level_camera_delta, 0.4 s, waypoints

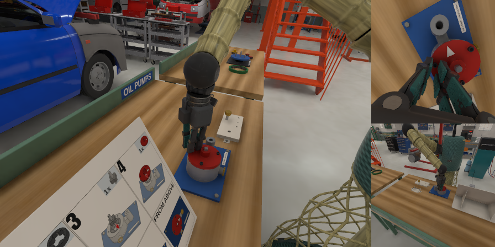R 52 385 474, 0 100 0, 49 0 -87, 14. Base. Camera 477, 4 55 84, 100 -8 0

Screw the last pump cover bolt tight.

R499501505500543500492 B500500500
